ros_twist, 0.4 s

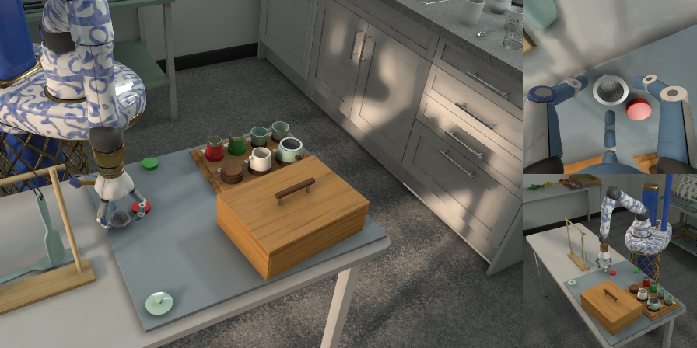R 333 -205 42, 0 -1 -100, 0 100 -1, 71, tips 0 -44 146, 38 22 147, -37 22 147. Base. Camera 997 -916 979, -28 71 -64, 91 42 6

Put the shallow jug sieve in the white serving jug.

twist: {linear: {x: 0.000, y: 0.000, z: -0.001}, angular: {x: 0.00, y: 0.00, z: 0.00}}
gripper: {position: 0.062}
thumb: {thumb_x: 0.000, thumb_y: 0.013, thumb_z: 0.001}
index: {index_x: -0.010, index_y: -0.005, index_z: 0.000}
middle: {middle_x: 0.011, middle_y: -0.006, middle_z: 0.001}
cmd_vel: {linear: {x: 0.000, y: 0.000}, angular: {z: 0.000}}
